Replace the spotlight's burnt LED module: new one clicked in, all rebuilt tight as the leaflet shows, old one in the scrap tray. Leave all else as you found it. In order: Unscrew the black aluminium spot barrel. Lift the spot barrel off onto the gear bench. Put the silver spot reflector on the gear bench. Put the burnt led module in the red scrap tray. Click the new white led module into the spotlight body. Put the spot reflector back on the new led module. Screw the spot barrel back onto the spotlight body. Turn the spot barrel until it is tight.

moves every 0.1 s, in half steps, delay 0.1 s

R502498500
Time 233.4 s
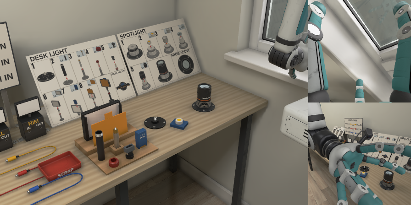C529 R636619542565529570572507431158t500410647i585472647m553573647r447573647l415472647e608502475

B503503500
B510510500
R500500498 B519520500
B528529500
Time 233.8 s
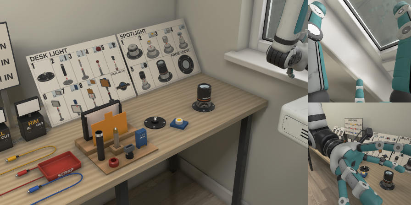C529 R633619543565529570572507431158t500410647i585472647m553573647r447573647l415472647e605502476

B536536501
B541541501
B543543500
B543543500
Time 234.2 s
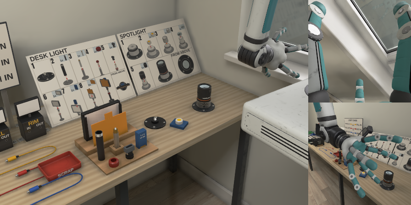C529 R610619547565529570572507431158t500410647i585472647m553573647r447573647l415472647e585502480

B541541501
B536537501
B529530500
B521521500
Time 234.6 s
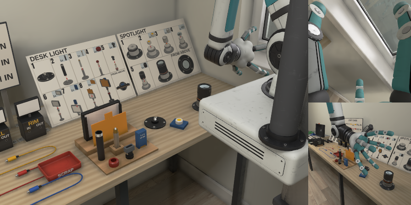C529 R586619552565529570572507431158t500410647i585472647m553573647r447573647l415472647e560502485

B511511500
hold
hold
hold
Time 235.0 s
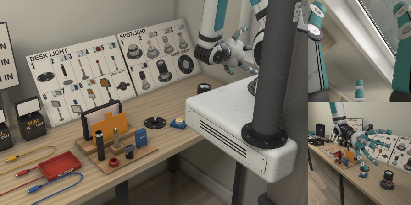C529 R581619553565529570572507431158t500410647i585472647m553573647r447573647l415472647e552502486

hold
hold
hold
hold
